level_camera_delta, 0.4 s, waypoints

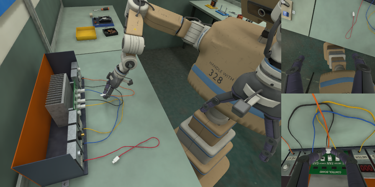R -159 557 535, -53 85 -5, 12 1 -99, 9, tips 0 -12 145, 0 13 146. L 217 293 182, 0 100 0, -59 0 81, 126, tips 0 75 146, 0 -74 147. Base. Camera 646, 3 71 70, 100 -4 0

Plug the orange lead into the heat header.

R467515423499482500491t500528484i500460473 L500500500 B500500500
